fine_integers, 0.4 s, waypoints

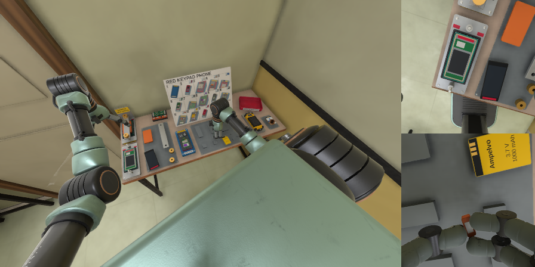R 445 -383 47, 0 1 -100, -93 38 0, 0, tips 0 -10 130, 12 10 132, -12 6 129. L 626 88 245, 0 0 -100, 0 -100 0, 126, tips 0 75 145, 12 -74 147, -12 -74 147. Base. Head -35 55. Camera 113 -43 735, 46 -32 -82, -57 -82 0
44470,-38333,4655,-17494,26064,72,35,0,-986,12954,1151,956,13174,-1152,561,12933,62579,8833,24452,-31396,-18,30,12610,0,7515,14544,1152,-7409,14653,-1151,-7409,14653,0,0,0,-6077,9660

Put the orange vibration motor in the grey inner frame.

52113,-25322,4738,-17169,26298,8,0,0,-667,12772,1151,556,12944,-1151,560,12905,62569,8845,24441,-31409,-15,19,12610,0,7516,14543,1151,-7410,14652,-1151,-7410,14652,16,-7,3,-6059,9651
